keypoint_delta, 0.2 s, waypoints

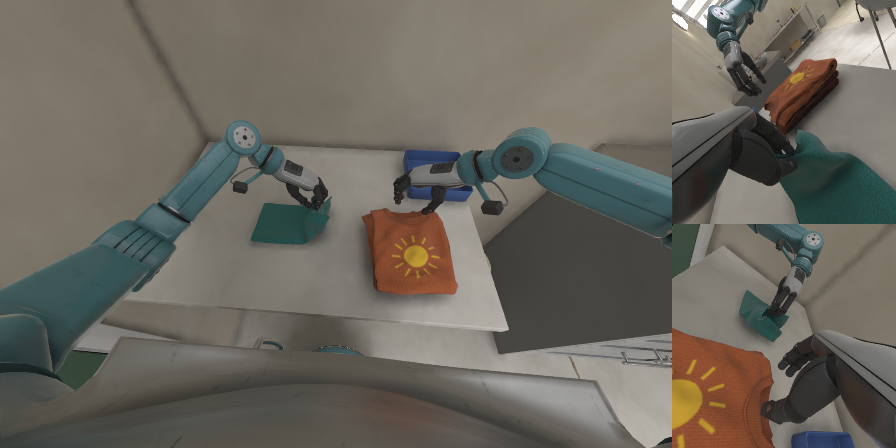R 184 419 338, -7 100 4, -87 -8 49, 50, tips 15 14 125, 21 80 126, 4 79 126. L -65 465 374, 15 99 -1, -99 15 8, 3, tips 16 -41 122, 21 -59 125, 4 -58 124. Base. Head 5 56. Camera 1401, 0 83 56, 100 0 0

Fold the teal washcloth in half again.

R500500500504500498496500502t500500500i500500500m500499500 L464498503526496497516495498t502481492i499516494m501507497 E500500
